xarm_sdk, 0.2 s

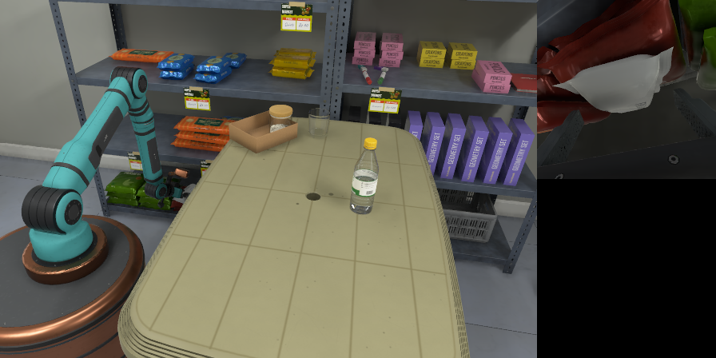R 673 513 201, 75 37 -55, -44 90 0, 109. Camera 54 -1248 1405, 46 71 -53, 84 -54 0
arm.set_servo_cartesian([672.8, 512.6, 200.7, -179.7, 56.8, -153.4])
arm.set_gripper_position(840)

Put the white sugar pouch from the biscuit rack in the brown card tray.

arm.set_servo_cartesian([691.5, 522.0, 187.7, -179.9, 56.9, -152.6])
